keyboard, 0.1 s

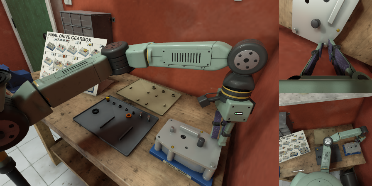R 260 336 291, 8 99 -7, 15 6 99, 17. Base. Camera 432, 2 54 84, 100 -4 0

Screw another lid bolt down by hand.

> k1 q11 j1
